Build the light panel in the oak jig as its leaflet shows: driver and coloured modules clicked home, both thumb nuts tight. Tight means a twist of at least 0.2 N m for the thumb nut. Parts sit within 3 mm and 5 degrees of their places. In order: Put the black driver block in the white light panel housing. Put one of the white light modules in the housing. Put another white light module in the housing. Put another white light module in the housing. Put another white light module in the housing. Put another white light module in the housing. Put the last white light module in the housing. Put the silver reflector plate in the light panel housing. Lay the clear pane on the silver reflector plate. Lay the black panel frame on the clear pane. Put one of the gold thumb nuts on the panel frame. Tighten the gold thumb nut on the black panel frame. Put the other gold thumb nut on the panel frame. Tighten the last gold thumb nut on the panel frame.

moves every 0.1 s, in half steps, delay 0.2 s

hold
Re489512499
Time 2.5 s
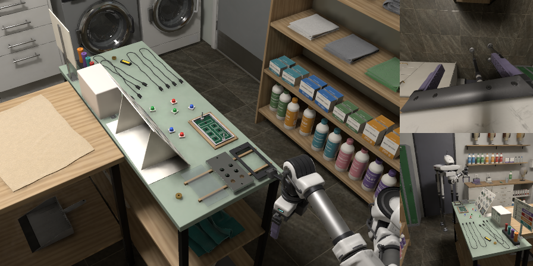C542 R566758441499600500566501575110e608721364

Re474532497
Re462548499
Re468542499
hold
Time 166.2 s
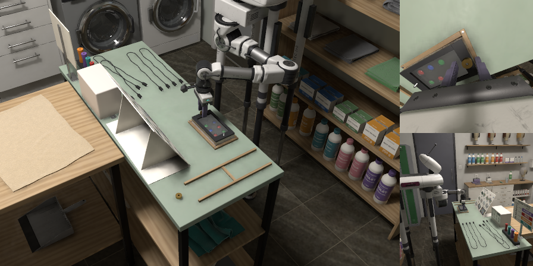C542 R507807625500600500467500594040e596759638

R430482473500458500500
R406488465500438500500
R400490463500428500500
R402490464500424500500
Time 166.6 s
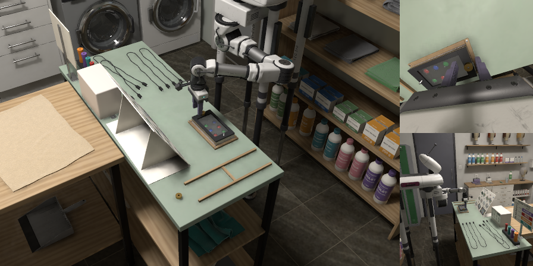C542 R499802622500600500454500589040e589755632

R406490465499424498500
R423492470500432500500
R441494478500446500500
R468498489500468500500
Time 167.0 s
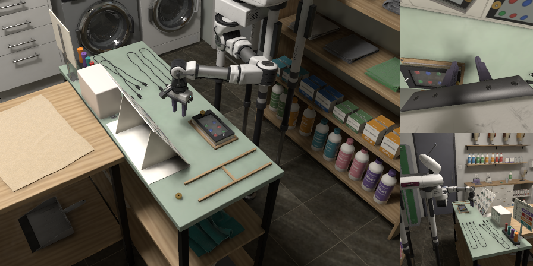C542 R479800614500600500416500555040e569750622

hold
hold
R502500499499500502500
hold
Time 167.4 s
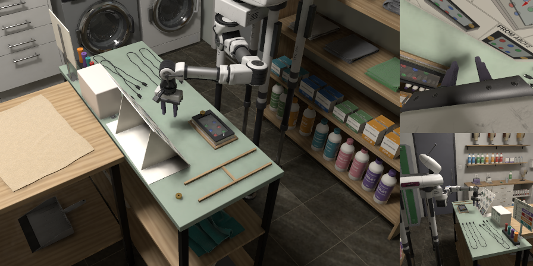C542 R471799612501600500405501531040e561748620

R500500500500500500500
B501501502
B504506508
B509515518
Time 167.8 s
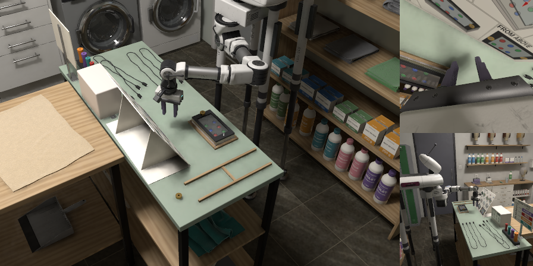C542 R471799611500600500405500531040e561748620

B514524529
B518532539
B520537546
B522540550
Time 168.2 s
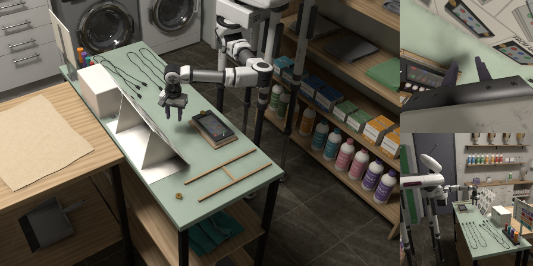C542 R478799601500600500404500527040e568748613

B522541551
B522540549
B520536544
B517530537
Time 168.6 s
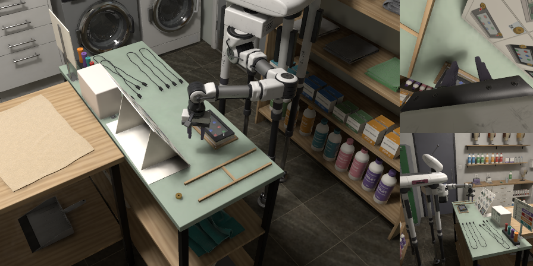C542 R504799571500600500401500514040e591748595

B512522527
B507513516
hold
hold
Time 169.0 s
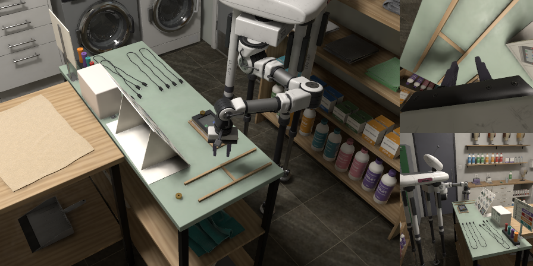C542 R527800550500600500400500503040e611748583

hold
hold
hold
hold
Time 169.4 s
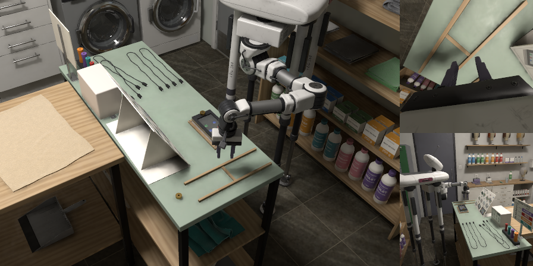C542 R529799548500600500400500502040e613748582

hold
R488502487500486500500
R475504472500468500500
R458508456500444500500
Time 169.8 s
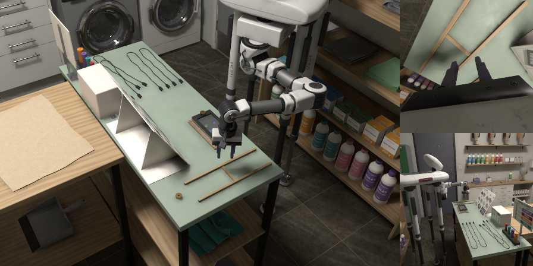C542 R529799548500600500400500501040e613748582

R448510444500426500500
R442510438500414500500
R438510439500410500500
R435510442499408498500
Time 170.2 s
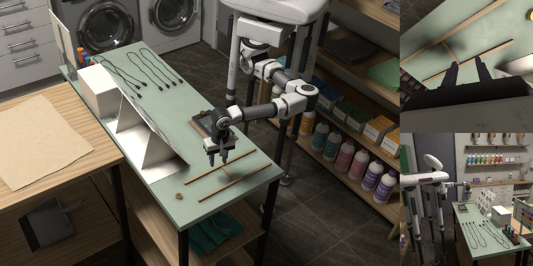C542 R521801539500600500408500461040e604747578

R434508444499408498500
R430506445500408500500
R429504450498410501500
R426504453498414501500
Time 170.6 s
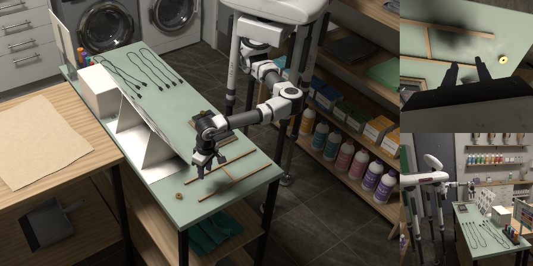C542 R508803527501600501450501413040e588746571

R424504455498424499500
R424510460500446500500
R429520464500470500500
R451532475498486501500
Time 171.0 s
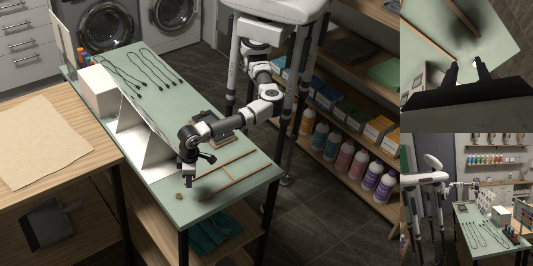C542 R493803518500600500505500400040e570746568

R473536485498496501500
R491524492
hold
hold
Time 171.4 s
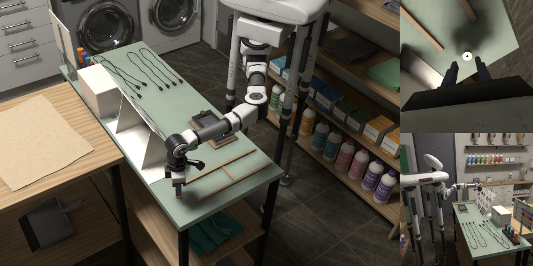C542 R484809513500600500514500401040e556750568

hold
R504512499
R506524498
R506532498
R503530497
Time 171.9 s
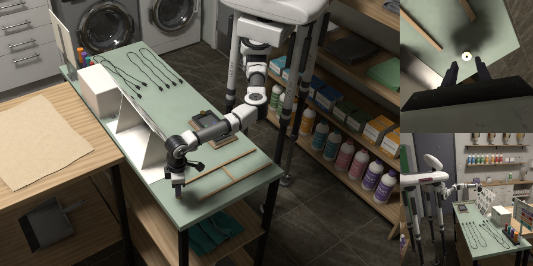C542 R484810513500600500514500401040e556751568

R502526499
R500522500
R500512500
R500504500
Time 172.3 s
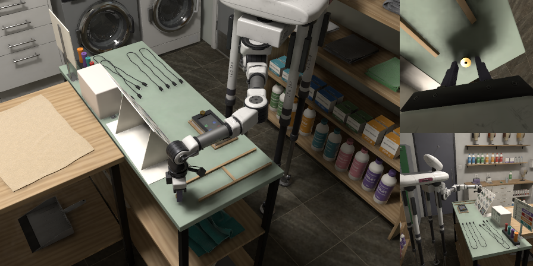C542 R485816512500600500514500401040e557754568

hold
hold
R500500500500498500460
hold
R500500500500500500500
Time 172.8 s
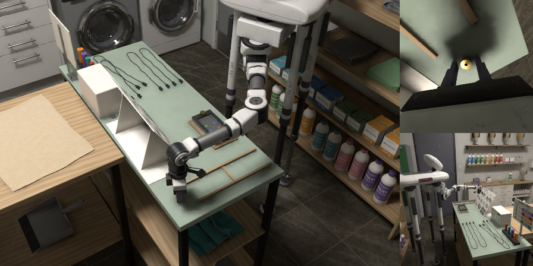C542 R485818512500600500514500401040e557755568

hold
hold
hold
R500488500
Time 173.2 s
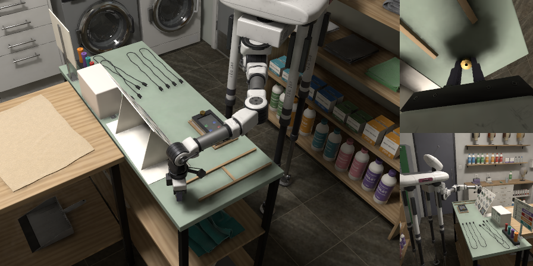C542 R485818512500600500514500401023e557755568

R500470500
R505444509500496500500
R516422527500488500500
R533424555500470500500
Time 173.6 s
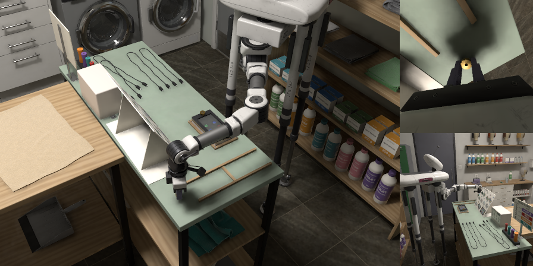C542 R485814512500600500514500401022e557753568

R550450587500446500500e600466506
R563476609501424498500e612476513
R568488618503410497500
R568492620504404499500
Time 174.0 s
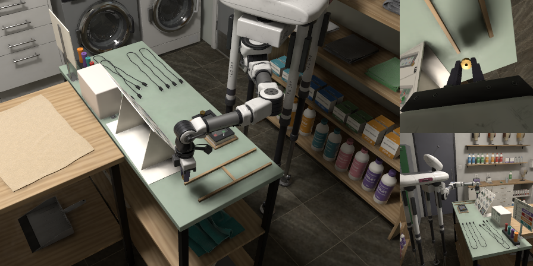C542 R492802525499600499540499408022e569745568

R566492620502402499500
R568494620502400499500
R566492620502400499500
R568492618502402499500
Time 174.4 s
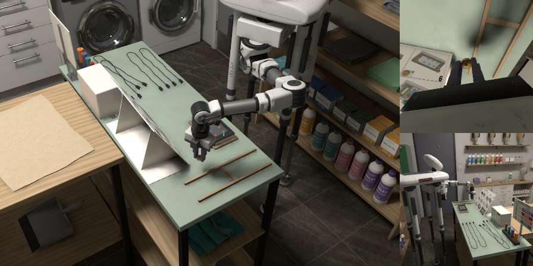C542 R506800549500600499588500452022e591739573

R566492618504402499500
R565494614504404499500e567470551
R561494609502408499500e565494546
R552494593502422499500e555500540
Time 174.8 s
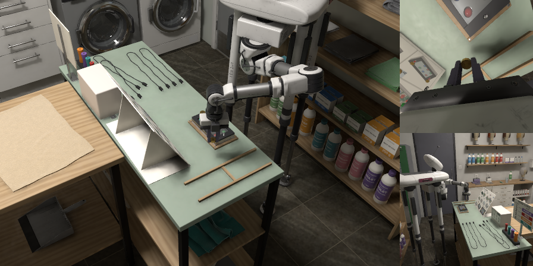C542 R519798573500600499598501519022e607730583

R539496570502444499500e539494532
R524498541502468499500
R509500518
R502500506
